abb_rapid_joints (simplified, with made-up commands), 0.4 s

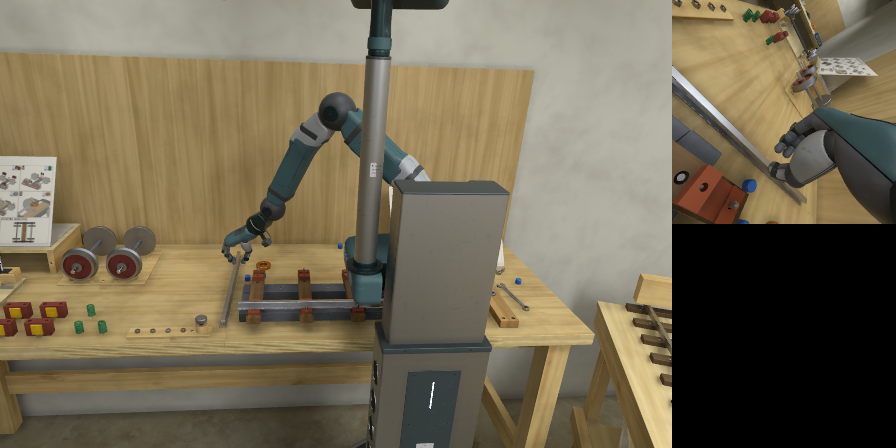R joints -63 43 110 -15 -27, 325 515 90, 30 -1 -95, 10 99 2, 16, tips 15 32 123, 21 61 124, 4 65 125. Torso joints 704. Base. Camera -1087 351 781, 92 -9 -37, -9 -100 4
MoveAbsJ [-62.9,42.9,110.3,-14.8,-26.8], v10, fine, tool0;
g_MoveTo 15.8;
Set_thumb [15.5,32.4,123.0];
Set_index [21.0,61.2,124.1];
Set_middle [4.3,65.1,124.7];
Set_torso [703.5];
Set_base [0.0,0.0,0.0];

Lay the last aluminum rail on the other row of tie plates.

MoveAbsJ [-66.6,47.7,106.7,-16.0,-30.5], v150, fine, tool0;
g_MoveTo 23.5;
Set_thumb [15.5,27.4,124.0];
Set_index [21.0,66.2,125.1];
Set_middle [4.3,66.1,124.7];
